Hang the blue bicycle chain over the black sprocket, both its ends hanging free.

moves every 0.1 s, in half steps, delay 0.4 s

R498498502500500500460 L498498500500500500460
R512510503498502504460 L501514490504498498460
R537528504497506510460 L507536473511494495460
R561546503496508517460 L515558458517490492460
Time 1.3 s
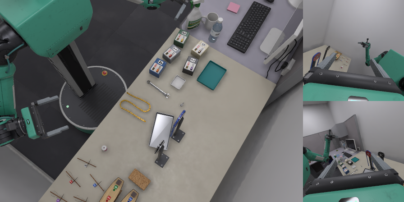C570 R418720320592507538537511408110e323791333 L511703423453507412415470543110e500778506

R575558504494512523474 L520572447521488490476
R581564505495514525500 L522580443523488489500
R585566505495514525500e539494473 L521582439525488489500
R585568505495514527500e553496474 L522582441525486489500
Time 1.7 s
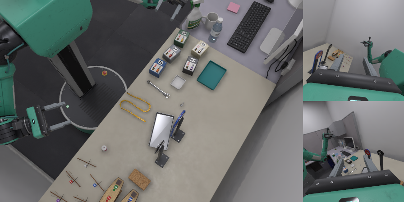C570 R423724321593512536534511407053e323791332 L512708419456513411413470539052e500777507

R585566505495514527500e562496477 L524584441527486487500
R585566505493514527500e568496480 L524584441527486487500e514492484
R585566507493514527500 L524582441525486487500
R585566505495514527500 L524582441525486489500
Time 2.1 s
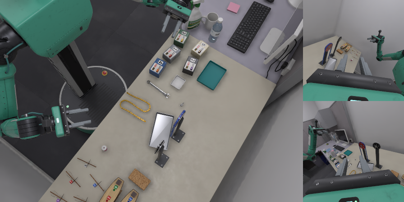C570 R441737321592529527524513404038e328789327 L517725406464530411408471527038e501776508

R585566505495514525500 L524582441525486489500
R583566505495514525500 L522582441525486487500
R583564505493514527500 L522580443525486487500e515504450
R583564505493514527500 L522580443525486487500e512508442
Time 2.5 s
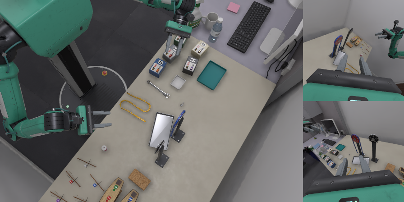C570 R459751322587547517512513402038e342788323 L522742393476548416404475513038e503775506

R583564505495514525500 L524580441525486487500
R581564505495514525500 L522580441525486489500
R581564505495512527500 L522578443525486489500
R579562507495512525500e593482522 L522576445525486487500
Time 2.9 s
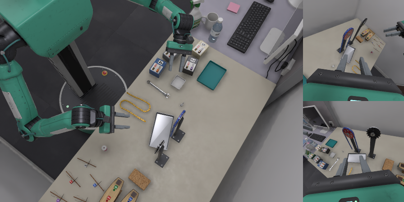C570 R477766323577563507501510400038e359788323 L528760381488564424402482500038e507774498

R575556506494512523500e585478519 L521570449523488487500
R563550507494512521500e572466500 L515560456519490490500
R551538502496510517500e555458484 L512548464515490492500
R530524501497506510500e534466484 L508528477511494495500
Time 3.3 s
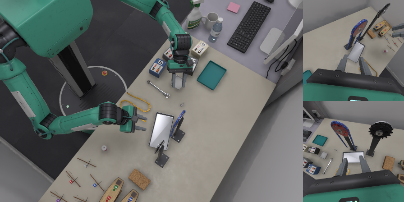C570 R495779324564577498490506401038e377785325 L533777369500577436401491488038e509775486

R510508501 L501510490
hold
hold
hold
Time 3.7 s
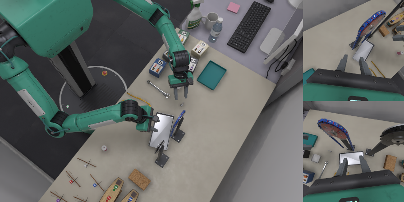C570 R508789325553584491483501402038e391779325 L537789360509584447402499481038e509776474

hold
hold
L496496498
hold
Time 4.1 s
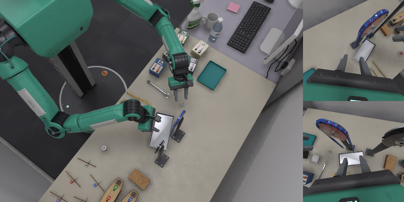C570 R509790325552585491482500402038e393777325 L537790359510585448402500480038e509776472

hold
R496498498
hold
R500500500 L498502496
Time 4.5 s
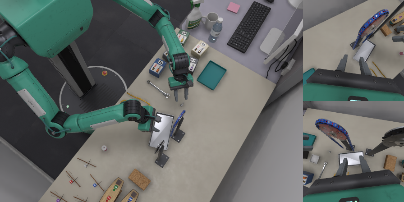C570 R509790325552585491482500402038e393778325 L537790359510585448402500480038e509776472

R516514500500500498500 L498514482498498498500
R532526496500500496500 L500526464496498498500
R544534495500500496500e525490507 L503532451496500498500
R550534494500500496500e530476495 L504532445496500498500
R551532492e536474498 L506530445
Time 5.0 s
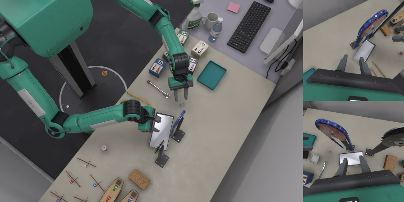C570 R509790325552585491482500402038e393777324 L537790359510585448402500480038e509776472

R551526490 L506526445
R542518493500500498500 L505516457
R530510495 L505510469
R514502498 L500502486
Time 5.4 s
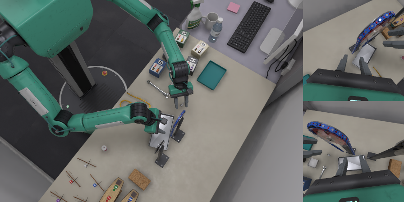C570 R518797324554584491482500402038e398775325 L538796350511583446402500480038e507778465

hold
L496498500
hold
hold
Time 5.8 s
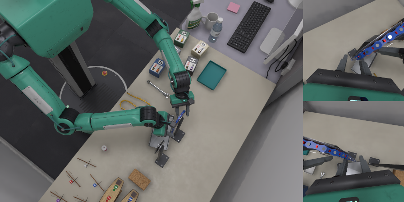C570 R527802322555583490482500402038e405772327 L540801340511583446402500479038e506778457

hold
hold
hold
R496498502500500500462 L498498500500500500462
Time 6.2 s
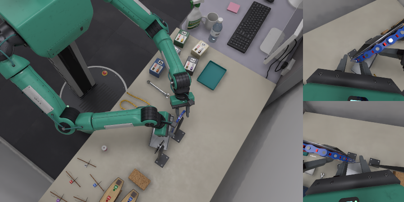C570 R528802322555583490482500402038e405772328 L540801340511583446402500479038e506778456

hold
hold
L496496500
hold
hold
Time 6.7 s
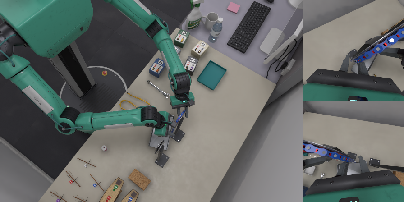C570 R528802322555583490482500402023e405772328 L540801339511583446402500479015e506778456

R496496500 L498496502
R494490497500506500500 L499490506500498500500
R489484493500512500500e501488488 L501484510500494500500
R485476492500518500500e497480476 L502476514500492500500
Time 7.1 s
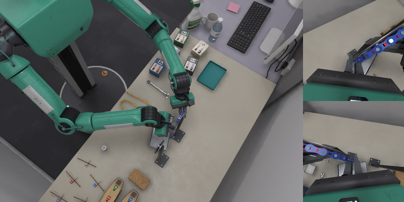C570 R528802322555583490482500402007e405772328 L540801339511583446402500479007e506778456

R483468488500522500500e496472468 L502468518500490498500
R476452485500524500500e498468466 L505452524500486498500
R472436483500522500500e495458458 L507436529500482500500
R472422483500514500500e497452456 L510422531500480500500e512486499
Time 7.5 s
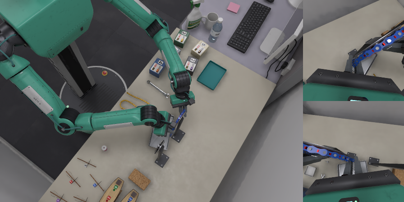C570 R527800321554583487477500403007e405771327 L540799341513583446403500477007e506777457

R474414485e498454462 L510414531500480500500e513482494
R476410487 L507410527500482500500
R474412485 L500410522502484500500
R468416481500496500500 L489416511502484500500
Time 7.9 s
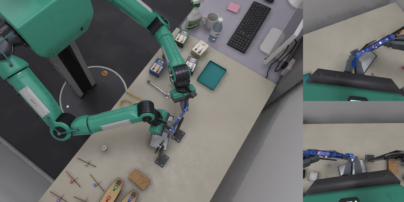C570 R522789318552583479462500408007e403765319 L542789346518583447406500467007e508776459

R457422475500494500500 L475420497500484500500
R448432466500490500500 L459432478500484498500e518464460
R443444456500488500500 L450442463500486498500e528448459
R441458442500488500500 L446456448500486498500e533434456
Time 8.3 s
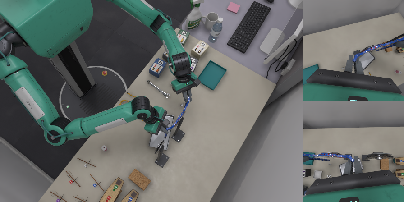C570 R518772315551583478461500408007e402756312 L543771351525583450411500455007e511772459

R445470436500490500500 L447468438500488500500e522438445
R448480431500492500500 L448480433500488500500e511446438
R448486433500492500500 L448484431498488500500e505446433
R453492437500494500500 L453490437498488500500e499454440
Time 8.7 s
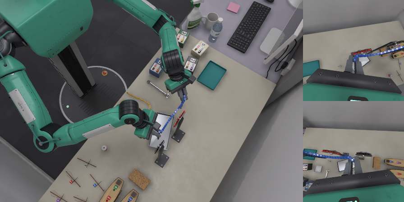C570 R507759307553583482468500405007e395751304 L535758346531583453416500445007e515764452

R462494444500494498500 L462494444498490500500e490468443
R470498451 L468498451500492500500e490470449
R477498458500496500500 L477498460500494500500e493468458
R485496470 L487496469498494500500e494474468
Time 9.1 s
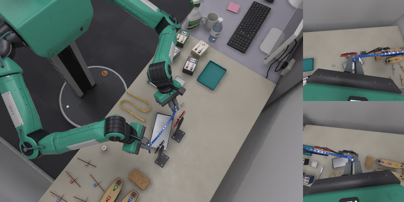C570 R497755293554583485474500404007e384749297 L525755332535583456422500438007e519752440

R490496479 L490496479498496500500e491488475
R495498491
L498496500
hold
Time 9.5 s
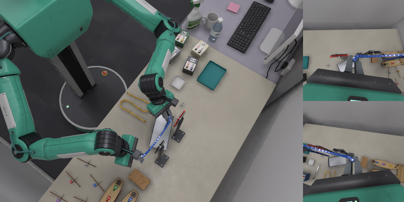C570 R491755282555583487477501403007e376748295 L519755322537583459426500433007e517745430

hold
hold
hold
R499498506 L499498506
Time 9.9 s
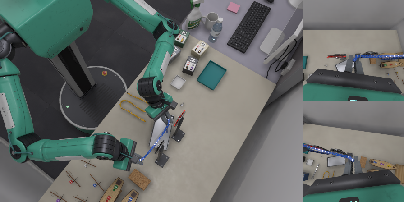C570 R490755280555583487477501403007e375748294 L518755319538583459426500432007e516744427

hold
hold
R500496504
hold
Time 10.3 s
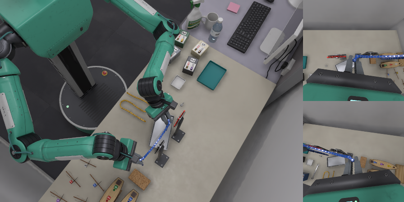C570 R490755280555583487477500403007e375748294 L518754319538583459426500432007e516744427

hold
hold
L498496504
hold
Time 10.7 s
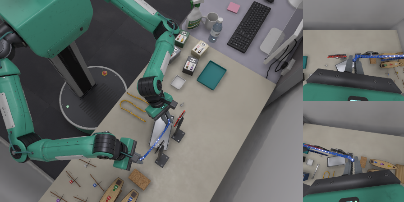C570 R490755281555583487477500403007e375748294 L518755320538583459426500432007e516744427

hold
hold
hold
hold
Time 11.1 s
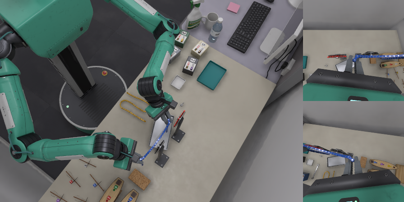C570 R490755281555583487477500403007e375748294 L518754320538583459426500432007e516744427

hold
hold
hold
hold
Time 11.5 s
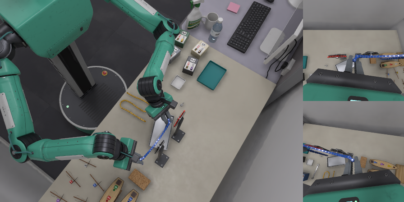C570 R490755281555583487477500403007e375748294 L518754320538583459426500432007e517744427

hold
hold
hold
hold
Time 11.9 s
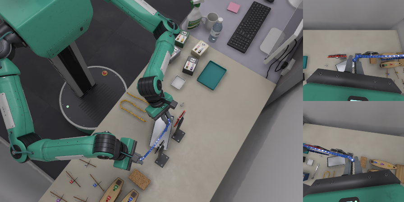C570 R490755281555583487477500403007e375748294 L518754320538583459426500432007e517744427

hold
hold
hold
hold
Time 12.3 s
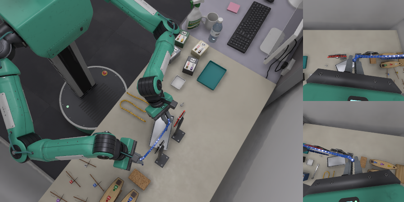C570 R490755281555583487477500403007e375748294 L518754320538583459426500432007e517744427

hold
hold
hold
hold
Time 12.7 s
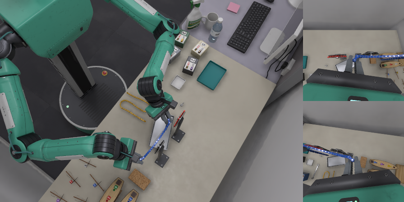C570 R490755281555583487477500403007e375748294 L518754320538583459426500432007e517744427

hold
hold
hold
hold
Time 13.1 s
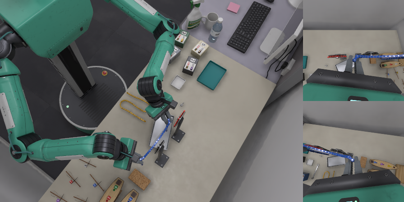C570 R490755281555583487477500403007e375748294 L518754320538583459426500432007e517744427

hold
R508502497 L506502499
R515506492 L511508495
R519516490 L511516493
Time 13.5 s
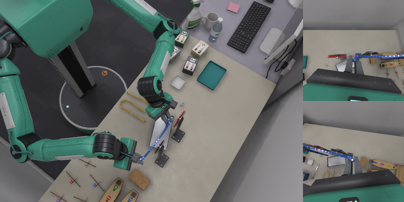C570 R490755281555583487477500403007e375748294 L518754320538583459426500432007e517744427

R515524490498498500500 L509524495
R508536495498496498500 L504536500500498498500
R500542502500494498500 L500544502
R499550506500492500500 L496550502500498500500
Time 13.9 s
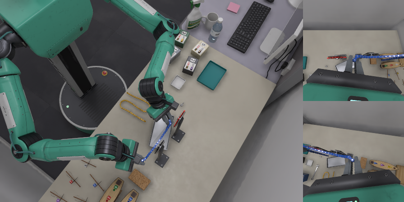C570 R492756279555583488477501403007e376748294 L520756319538583459426500432007e516744427

R501554506500490500500 L496554500
R503558510500486500500 L496558498498498500500
R505558509500484500500 L497558494
R508556513500484500500 L495558491
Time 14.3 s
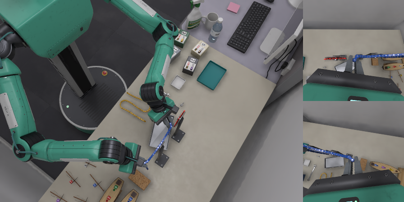C570 R494765278555583489480500402007e376750295 L521764318539583459427501432007e515747428

R510554515500484500500 L493556489
R512554519500482498500 L490554487
R513550523500482498500e516522520 L490548483500502500500e486506483
R515542523500484500500e520518518 L490540479500504500500e492492481
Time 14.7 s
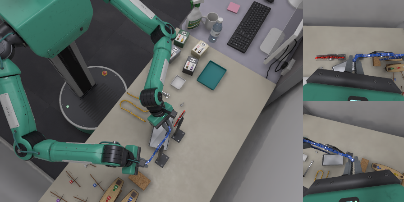C570 R495777279556583495490500400007e375755297 L520776316539583459428500431007e513752429

R517536524500484500500e524512515 L490534479500506500500e492492481
R517528524500486500500e524508513 L488530479500506500500e488500481
R515522523500488500500 L488524479500506500500
R512516521500490500500 L486518483500506500500
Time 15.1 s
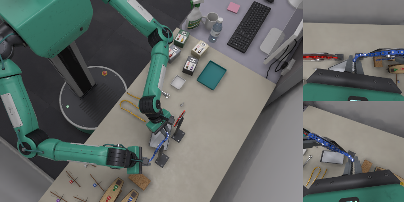C570 R498788283556583502503500400007e376759300 L518788312539583459427500431007e510756427

R510512517500492500500 L490512487498506500500
R505506511 L493504493498504500500
R501500506 L498500500
hold
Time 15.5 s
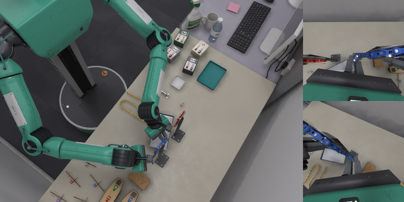C570 R502795287556583507512500401007e379761303 L516794307537583458425500434007e508755424

hold
hold
hold
hold
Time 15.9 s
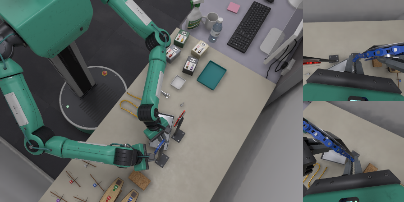C570 R503796289556583509515500401007e381762304 L515796306536583457423500436007e507756422

hold
hold
hold
hold
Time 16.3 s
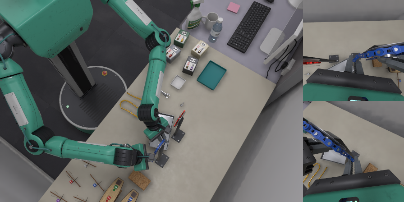C570 R503796289556583509515501401007e381762304 L515796306536583457423500436007e507756422

hold
hold
hold
hold
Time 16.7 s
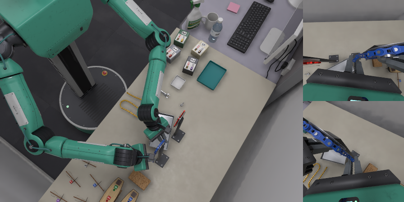C570 R503796289556583509515501401007e381762304 L515796306536583457423500436007e507756422

hold
hold
hold
hold
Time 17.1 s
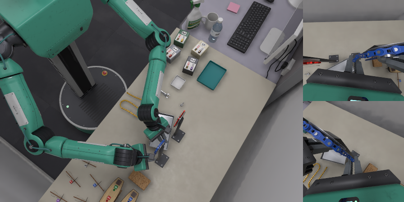C570 R503796289556583509515501401007e381762304 L515796306536583457423500436007e507756422

hold
hold
hold
hold
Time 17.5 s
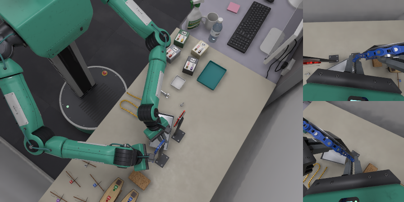C570 R503796289556583509515501401007e381762304 L515796306536583457423500436007e507756422

hold
hold
hold
hold
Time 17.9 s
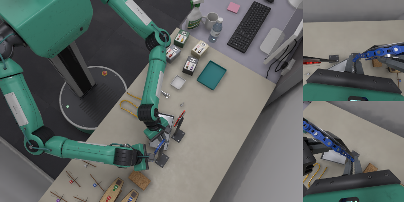C570 R503796289556583509515501401007e381762304 L515796306536583457423500436007e507756422

hold
hold
hold
R498496502500498500523 L498496502500500500523
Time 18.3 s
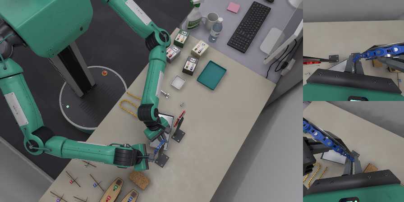C570 R503796289556583509515501401007e381762304 L515796306536583457423500436007e507756422

R498498502
hold
hold
hold
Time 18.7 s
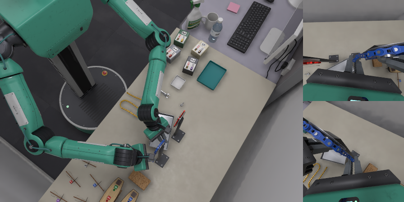C570 R503796289556583509515501401007e381762304 L515796306536583457423500436007e507756422

R490492501 L493494511
R474486499 L483488524
R453478495 L472478537
R439470495 L461470547
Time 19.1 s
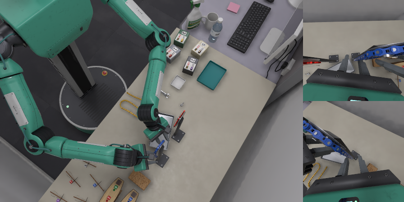C570 R502796288556583509516501401030e381761304 L515796306536583457423500436030e507755422

R425462496500504500500 L454462555
R419456499498508502500 L449458564502500502500
R420454501498510504500 L449454564504500504500
R426454502501512506500 L452454560504500504500
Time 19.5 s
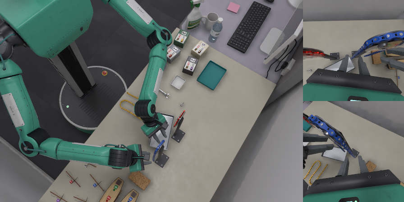C570 R496793287556583509516500401030e376761302 L511793311536583457423500436030e509756425

R436460505501514506500 L459458549504500504500
R450466506501514506500 L470466540504498504500
R466478506501510506500 L481478526504500504500
L492490515
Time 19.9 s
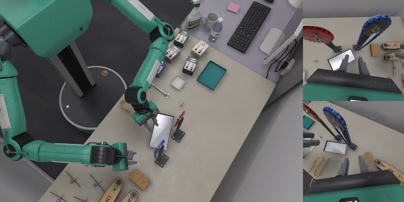C570 R480785287555584505510500400030e361760297 L501784323535584458423500436030e512757432

L499496506
R500498504
hold
L498498502
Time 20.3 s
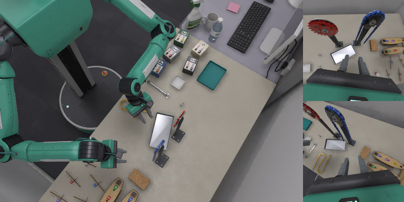C570 R470779287552585501501500400030e352757295 L495778330533585460423500436030e514756434

hold
hold
hold
hold
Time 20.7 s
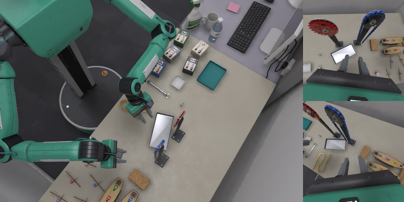C570 R471779287552586501501500400030e352757295 L495778330533586460423500436030e514756434

hold
hold
hold
hold
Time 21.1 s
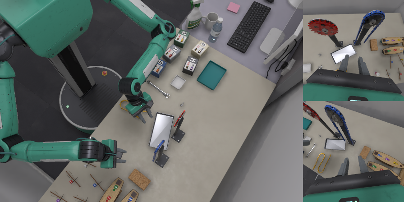C570 R471779287552586501501500400030e352757295 L495778330533586460423500436030e514756434

hold
hold
hold
hold
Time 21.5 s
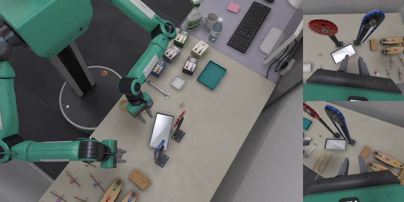C570 R471779287552586501501500400030e352757295 L495778330533586460423500436030e514756434

hold
hold
hold
hold
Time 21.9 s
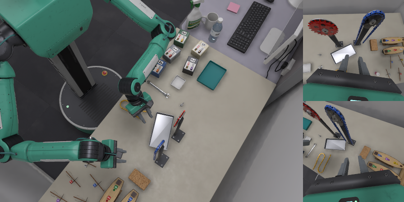C570 R471779287552586501501500400030e352757295 L495778330533586460423500436030e514756434

hold
hold
hold
hold
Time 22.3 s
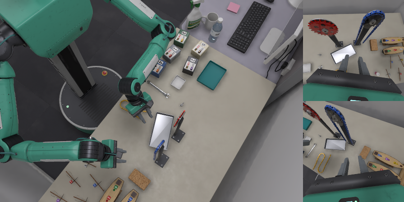C570 R471779287552586501501500400030e352757295 L495778330533586460423500436030e514756434

done
